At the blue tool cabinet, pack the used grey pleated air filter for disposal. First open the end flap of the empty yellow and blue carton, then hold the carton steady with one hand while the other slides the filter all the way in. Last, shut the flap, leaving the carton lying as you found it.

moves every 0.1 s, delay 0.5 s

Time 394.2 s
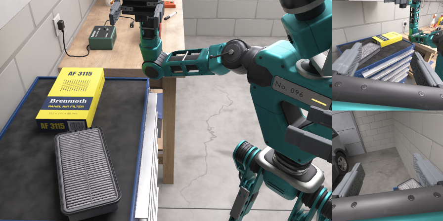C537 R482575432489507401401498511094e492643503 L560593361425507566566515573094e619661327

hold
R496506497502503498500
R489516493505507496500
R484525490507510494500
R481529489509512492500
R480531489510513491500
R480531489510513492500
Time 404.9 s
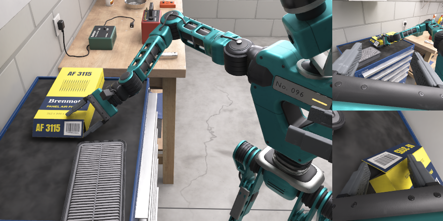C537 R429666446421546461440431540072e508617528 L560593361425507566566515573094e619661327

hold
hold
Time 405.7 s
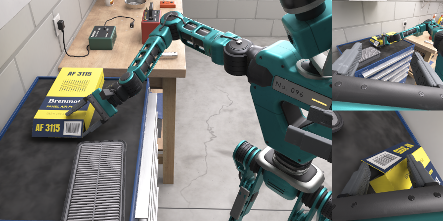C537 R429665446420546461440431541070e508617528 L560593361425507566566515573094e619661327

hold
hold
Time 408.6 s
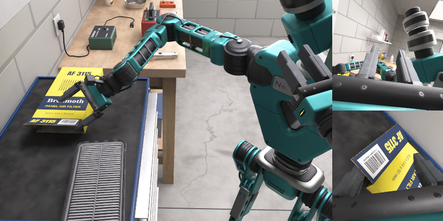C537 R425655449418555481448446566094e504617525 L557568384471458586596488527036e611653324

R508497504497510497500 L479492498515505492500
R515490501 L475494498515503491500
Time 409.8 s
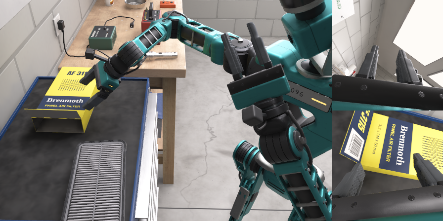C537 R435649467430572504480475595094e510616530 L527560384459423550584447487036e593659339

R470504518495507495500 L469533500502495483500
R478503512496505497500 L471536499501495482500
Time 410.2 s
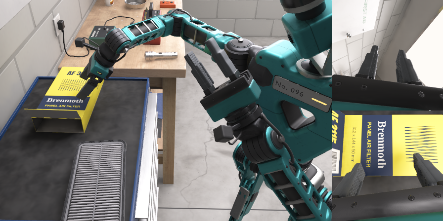C537 R426651480441580503494492600094e510615530 L511570383438431538570430486036e594657336

R500500500500500500500 L478541498500494482500
L480542498499494483500
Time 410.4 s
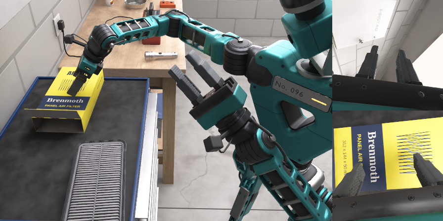C537 R419652485445583502500497600094e507616527 L503578383428439533561422487036e594654333

R500500500 L483543497499495483500
L486544496499494482500
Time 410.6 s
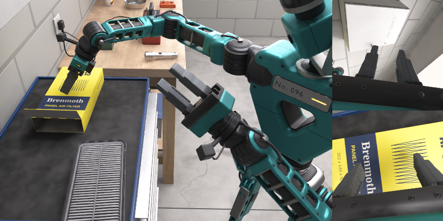C537 R415653487446584502503500600094e505616526 L497586383419449530550414488036e595649330

L489545495498494482500
L490545495498494483500
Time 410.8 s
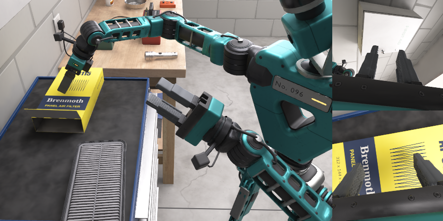C537 R414653488446584501503500600094e505616526 L492595382412460527538408490036e595645328

L493545492498494483500
L497545491498494483500
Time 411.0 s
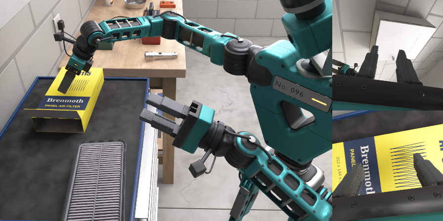C537 R414653488447585501503500600094e505616526 L487604382407472523527404492036e595642327

L500544489497493483500e497487498
L501544488497492484500e495489500
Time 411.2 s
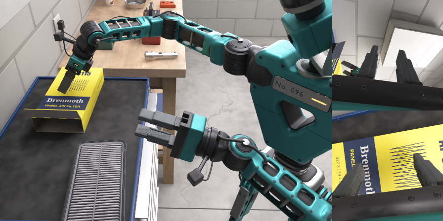C537 R414653488447584501503500600094e505616526 L485614381403485519514401494036e594638326

L503543487496492484500e496493501
L505541485496492485500e497496501
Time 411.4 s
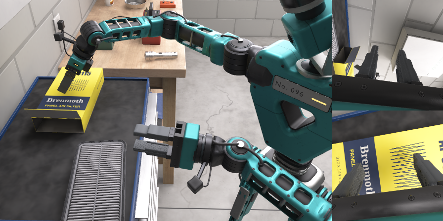C537 R414653488446584501503500600094e505616526 L482624380401498514501400496036e593636326

L506534485497492487500
L505525489498494490500
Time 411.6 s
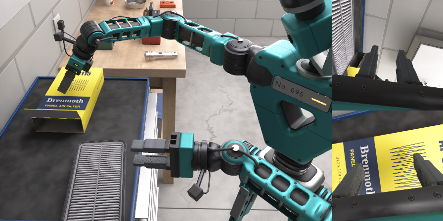C537 R414653488446584502503500600094e505616526 L482634377401511509489401498036e593634325

L503514494498497495500
L501505498499499498500
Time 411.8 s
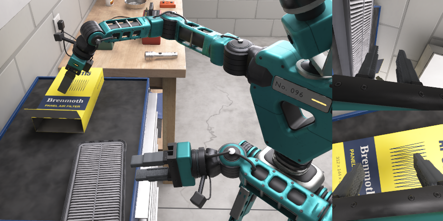C537 R414653488447584501503500600094e505616526 L482644374403523502477403499036e592633326

hold
hold
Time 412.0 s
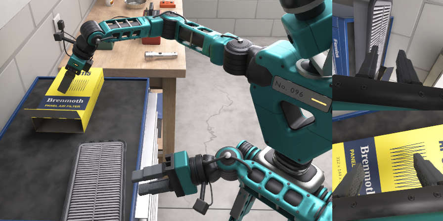C537 R414653488447584502503500600094e505616526 L484653371406534496466406500036e591632326

R499508502500501500500
R498514504500502501500
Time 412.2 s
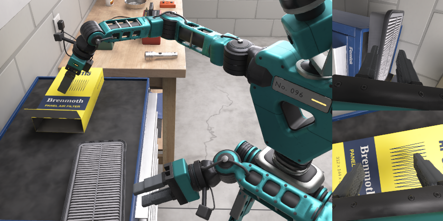C537 R414653488447584501503500600094e505616526 L485657369408539492460408501036e591632326

R498514504500502501500
R499512502
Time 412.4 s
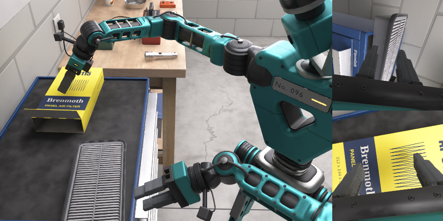C537 R414652488446584501503500600094e505616526 L485658369409540491460409501036e591632326

R500509501
R502508500
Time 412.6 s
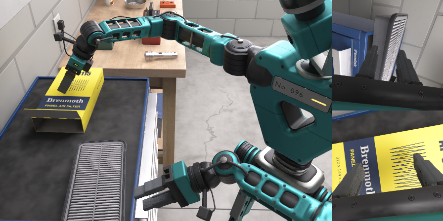C537 R414653488446584501503500600094e505616526 L485658369409540491460409501036e591632326

R511505498
R523504496 L499501500
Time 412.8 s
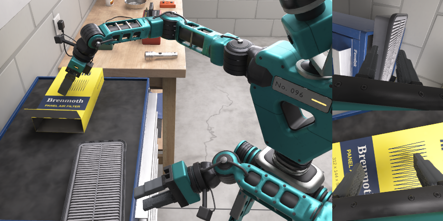C537 R414656489446584502505500600094e506616526 L485658369409540491460409501036e591632326

R530504496500500499500e516501514 L495503500
R533504495e517502514 L491504499
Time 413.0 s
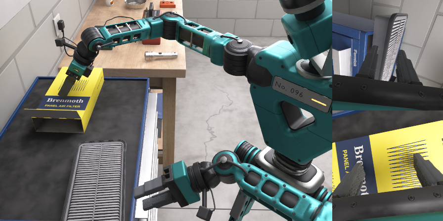C537 R413659489446584503505500600094e506616526 L485658369409540491460409501036e591632326

R533504492500499499500 L489505499
R533504490 L489505499
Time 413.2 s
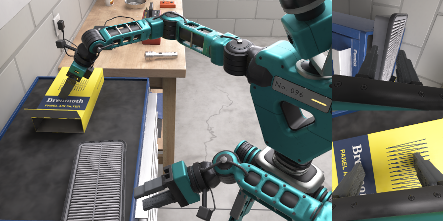C537 R414659489445583503505500600094e507616527 L485658369409540491460408501036e591632326

R533504489 L489505499
R533504488500499498500 L489504499
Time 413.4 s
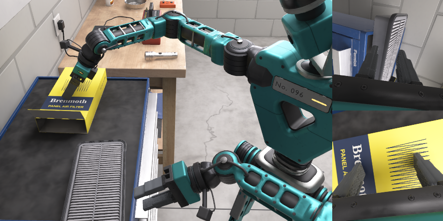C537 R420659488445583503505500600094e511616530 L484658369409540491460408501036e590632327

R531504487 L489505499
R529504487 L489505499
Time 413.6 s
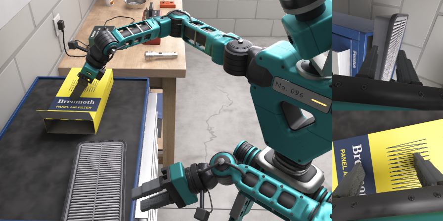C537 R427659486445583503505500600094e514616533 L482659368409540491460408501036e589632328

R528504486 L490505499
R527504486500499498500e503502502 L491504499
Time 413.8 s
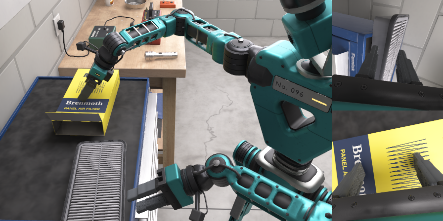C537 R434659484444583503504500600094e517615535 L480660368409540491460408501036e588633329

R524504487e502504502 L494502500
R520504489
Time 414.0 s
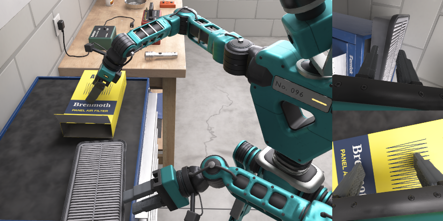C537 R441659481444583502504500600094e520615536 L477661368409540491460408501036e586633330

R517504490
R514504491500499499500
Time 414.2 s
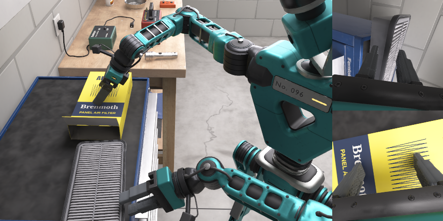C537 R447659478444583502504500600094e521615537 L475662368409540491460409501036e585634331

R509504495
hold
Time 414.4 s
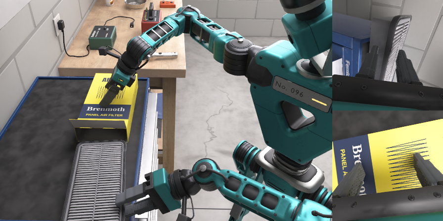C537 R452659475445583502503500600094e521616537 L473663368409540491460408501036e584634332

hold
L500500500500500500464
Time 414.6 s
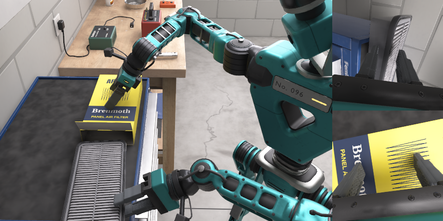C537 R456659473445583502503500600094e521615537 L473663368409540491460408501036e584634332

hold
hold
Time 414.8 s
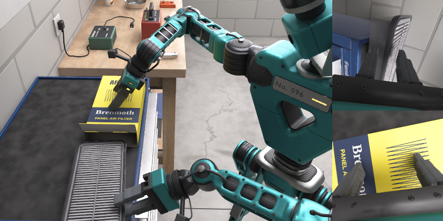C537 R458659471444583502503500600094e521615537 L473663368409540491460408501036e584634332

hold
hold
hold
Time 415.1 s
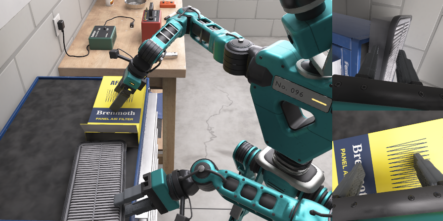C537 R458659471444583501502500600094e521615537 L473663368409540491460408501036e584634332

hold
hold
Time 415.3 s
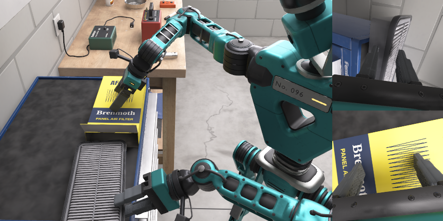C537 R459659471444583501502500600094e521615537 L473663368409540491460408501026e584634332

L499501499500502499500
L498501499500505499500
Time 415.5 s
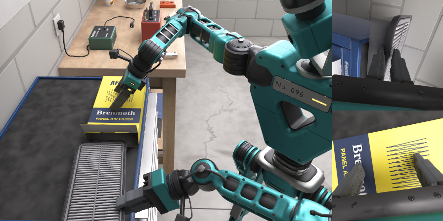C537 R459659471444583501502500600094e521615537 L473663368409540491460408501015e584634332

L498501499500507499500
L499501501500507499500
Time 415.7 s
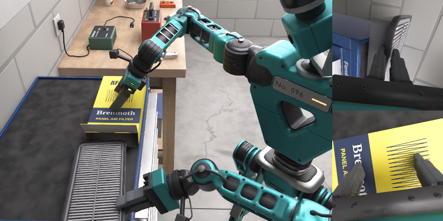C537 R459659471444583501502500600094e521615537 L473663368409540491460408501014e584634332

L499501503500505499500
L499501505500504499500
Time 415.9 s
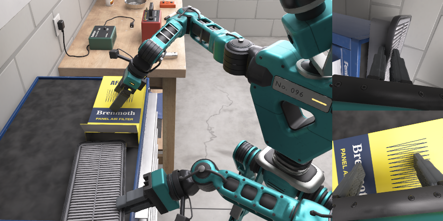C537 R459659471444583501502500600094e521615537 L473663368409539491460408501014e584634332

L500501507
L500501509
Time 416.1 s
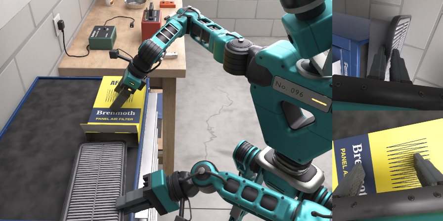C537 R459659471444583501502500600094e521615537 L472663367408539495461408503014e585633331

L500501510500501499500
L500501509
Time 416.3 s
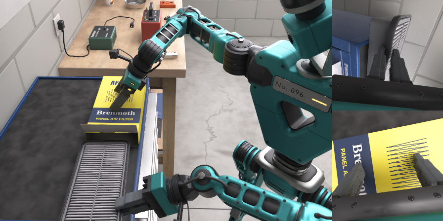C537 R459659471444583501502500600094e521615537 L472663367408539499461408504014e586633330

L500501509
L500501508
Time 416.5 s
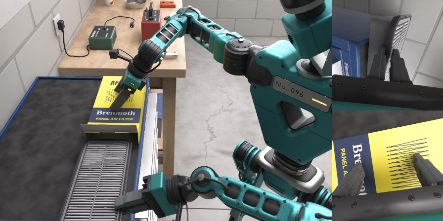C537 R459659471444583501502500600094e521615537 L472663368408539501461408505014e586633331

L500501505503501499500
L500500502506500499500
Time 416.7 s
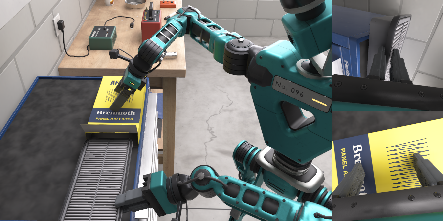C537 R459659471444583501502500600094e521615537 L472663370408539502461408505014e585633331

L500500506
L500501513503500499500
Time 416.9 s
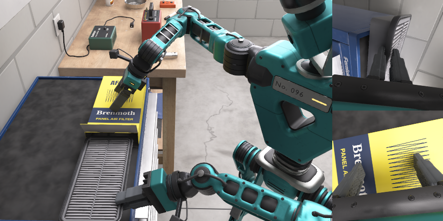C537 R459659471444583501502500600094e521615537 L472663372408539502461408505014e584634332

L500502519503501499500
L500503524
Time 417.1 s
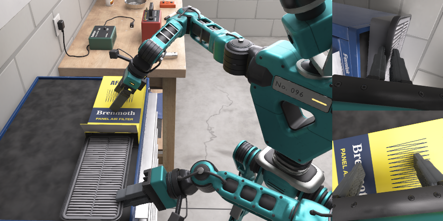C537 R459659471444583501502500600094e521615537 L472663374408539502461408505014e584634332

L500504527
L500504529502500499500
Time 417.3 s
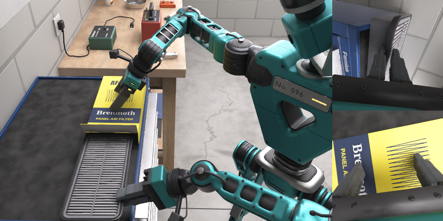C537 R459659471444583501502500600094e521615537 L472663374408539503461408501014e584635332

L500501532
L500501531500500499500e486500516
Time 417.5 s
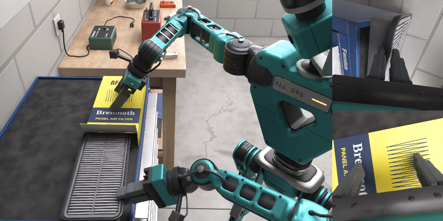C537 R458659471444583502503500600094e521615537 L472663376408539503461408501014e583636334

L500501530
L499501530
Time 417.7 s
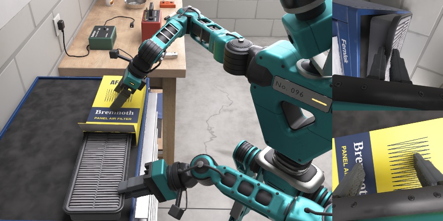C537 R459659471444583501503500600094e521615537 L473664382408539504461408500014e581637336

L499501531
L500501531499500499500
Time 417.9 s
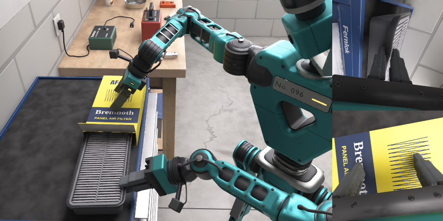C537 R459659471444583501502500600094e521615537 L473664388408539505461408499014e579639339

L500501530
L500501530
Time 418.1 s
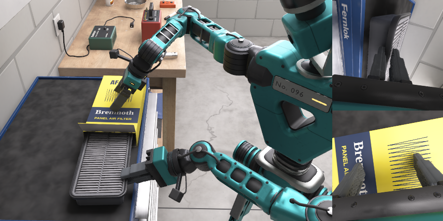C537 R459659471444583501502500600094e521615537 L473664395408539504461408499014e576639343

L500501530
L500501530
